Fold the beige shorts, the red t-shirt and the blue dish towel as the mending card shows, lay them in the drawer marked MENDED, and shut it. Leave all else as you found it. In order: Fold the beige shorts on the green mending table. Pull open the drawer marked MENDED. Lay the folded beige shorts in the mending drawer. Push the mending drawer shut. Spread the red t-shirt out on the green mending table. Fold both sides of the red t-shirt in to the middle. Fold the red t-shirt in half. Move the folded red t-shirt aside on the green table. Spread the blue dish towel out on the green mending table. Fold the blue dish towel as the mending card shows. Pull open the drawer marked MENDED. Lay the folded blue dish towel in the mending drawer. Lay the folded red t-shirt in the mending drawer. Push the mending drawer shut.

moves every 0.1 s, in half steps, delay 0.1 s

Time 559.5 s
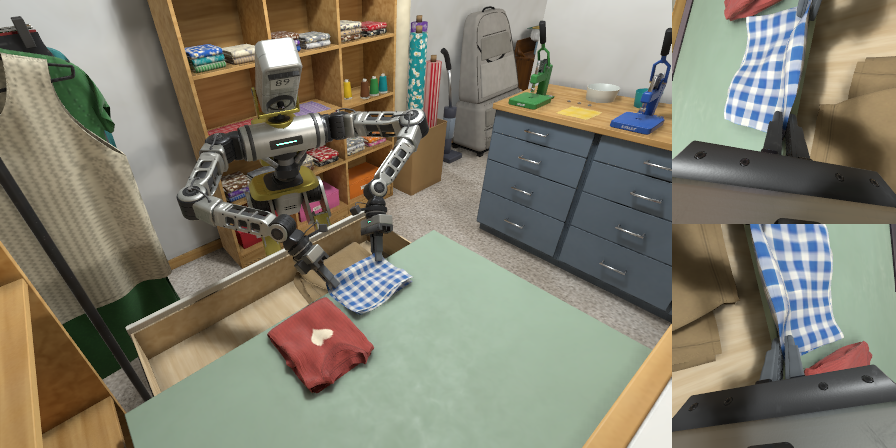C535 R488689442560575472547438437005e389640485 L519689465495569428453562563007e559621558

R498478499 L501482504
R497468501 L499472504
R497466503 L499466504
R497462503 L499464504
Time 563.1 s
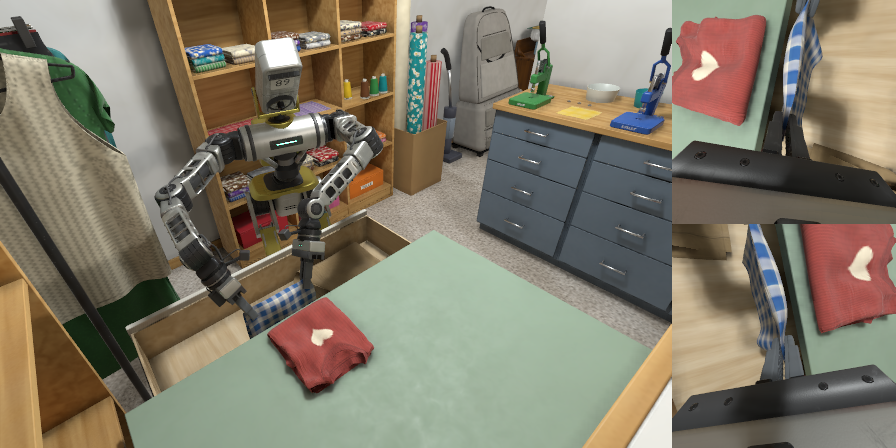C535 R436687416550586485554456428005e373639487 L466688440486580441446544572007e517621525

hold
hold
hold
hold
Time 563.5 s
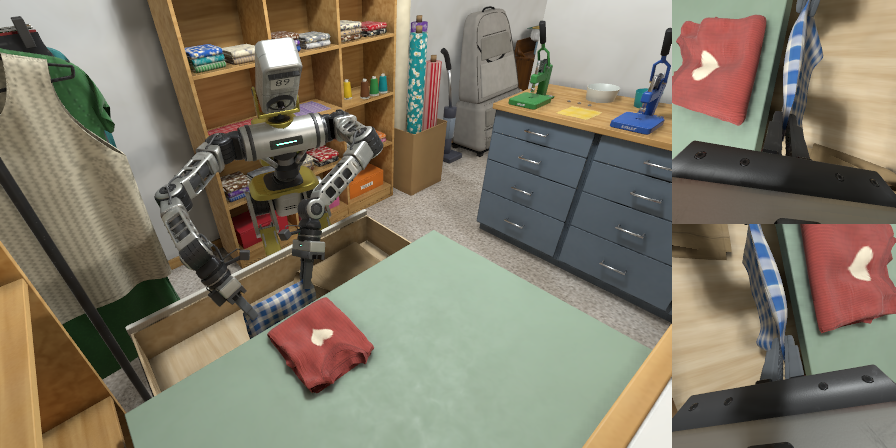C535 R436687416550586485554456428005e373639488 L466688440486580441446544572007e517621525

R500498500
hold
hold
hold
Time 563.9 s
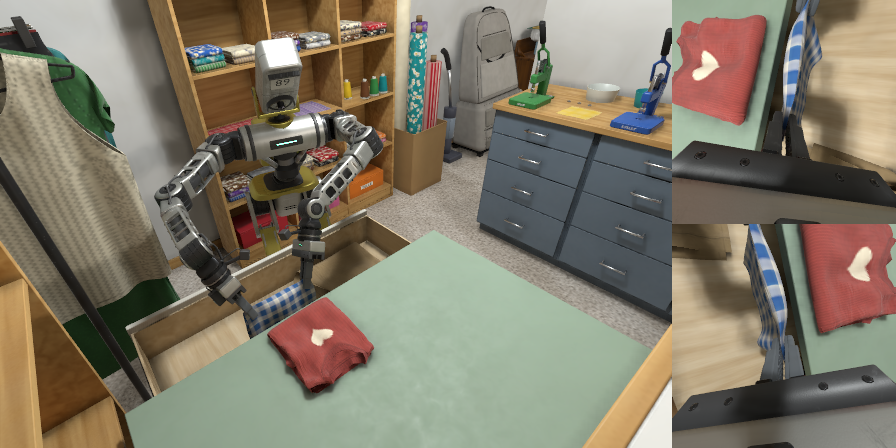C535 R436687416550586485554456428005e373639488 L466688440486580441446544572007e517621525

hold
hold
R497510501 L499510502
R494522504 L496520505
R494528506 L493526508
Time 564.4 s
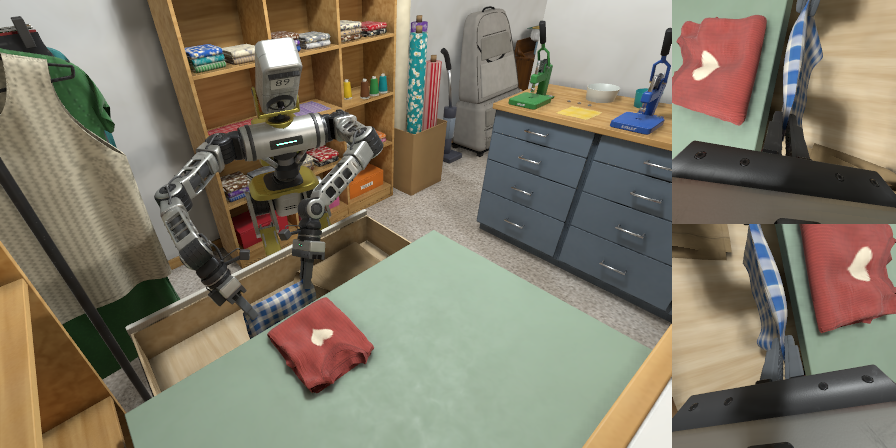C535 R435688416550586485554456428005e373639488 L466688440486579441446544572007e517621525

R492526510 L494524511
R491524514 L493522513
R488522515502500501500 L488522515501500503500e494500498
R486522516 L485522518
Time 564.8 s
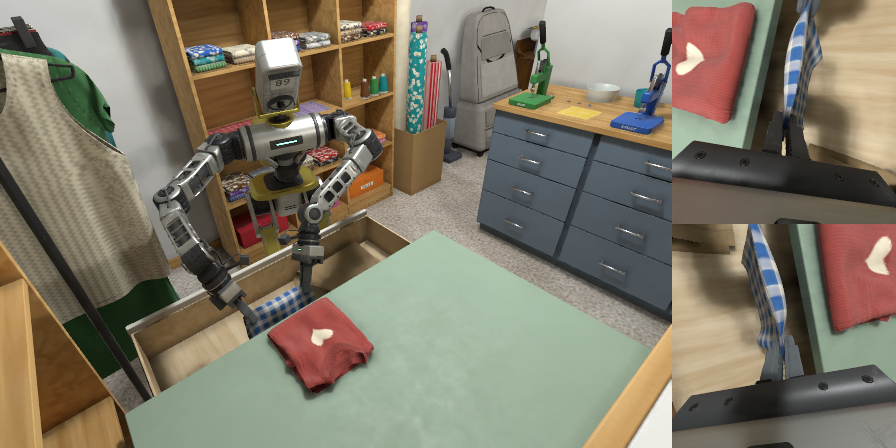C535 R434694419550586485554456428005e369642489 L465694442486580441446544572007e516623525

R484520520 L484520520502500501500
R481520523502500501500 L483520524
R481522523 L483522524502500501500
R481526525503500503500 L482526526503500503500
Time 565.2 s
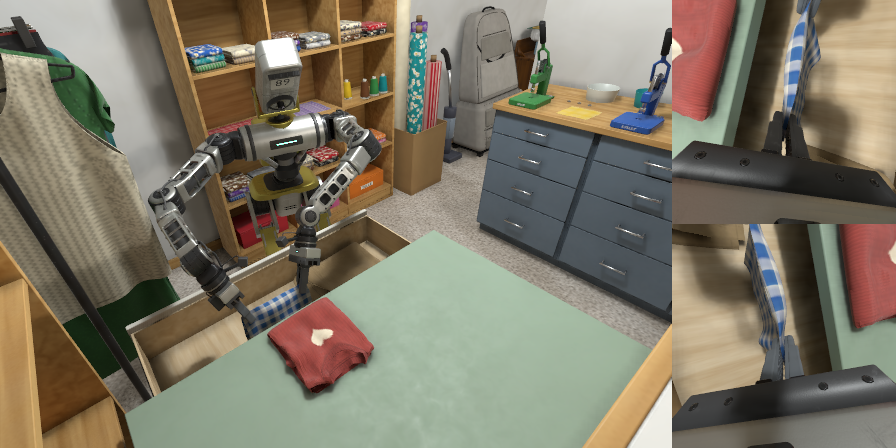C535 R431698423549586486554457428005e365643491 L462698446485580442445543572007e515623525

R481526525505500504500 L480528527505500504500
R480530527507500505500 L480530527507500505500
R480532527507500505500 L480532527507500505500
R480532527507500505500 L480532527507500505500
